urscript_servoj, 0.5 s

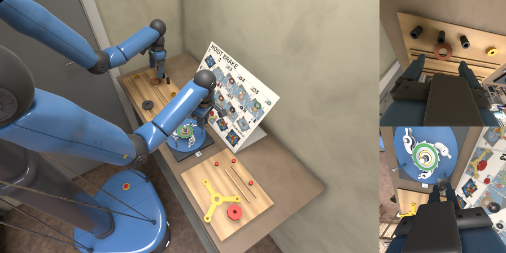R joints -15 16 91 0 -107 -100, 515 -101 114, 0 -1 -100, 91 42 0, 20. L joints 15 22 77 -3 -109 -16, 508 344 85, -19 0 -98, 1 -100 0, 87. Torso joints 803. Base. Camera 210 -524 790, 30 52 -80, 86 -51 -1
servoj([-0.2622, 0.2778, 1.5955, -0.0083, -1.8710, -1.7466]) # right
rq_move(201) # right
servoj([0.2647, 0.3771, 1.3463, -0.0563, -1.9078, -0.2722]) # left
rq_move(18) # left
set_torso([0.803])
set_base([0.000, 0.000, 0.0000])

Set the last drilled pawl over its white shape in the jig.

servoj([-0.4091, 0.3036, 1.5307, -0.0031, -1.8328, -2.2565]) # right
rq_move(225) # right
